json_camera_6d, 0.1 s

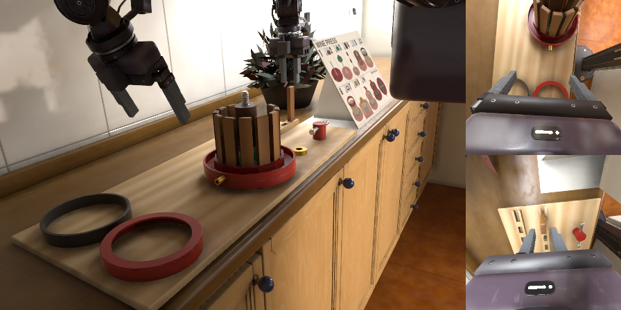R 174 -232 1156, 8 94 34, 81 14 -56, 32. L -130 -73 639, 32 68 66, 83 14 -54, 110. Base. Camera 360, -7 -93 -35
{"right": {"position": [0.174, -0.232, 1.156], "rotation": [0.575, -0.320, 0.753, 0.814, 0.137, -0.564], "gripper": 0.032}, "left": {"position": [-0.130, -0.073, 0.639], "rotation": [0.457, -0.719, 0.523, 0.830, 0.135, -0.541], "gripper": 0.110}, "base": [0.000, 0.000, 0.000]}

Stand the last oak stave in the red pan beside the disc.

{"right": {"position": [0.176, -0.232, 1.158], "rotation": [0.571, -0.326, 0.754, 0.818, 0.142, -0.558], "gripper": 0.032}, "left": {"position": [-0.130, -0.073, 0.639], "rotation": [0.457, -0.719, 0.523, 0.830, 0.135, -0.540], "gripper": 0.110}, "base": [0.000, 0.000, 0.000]}
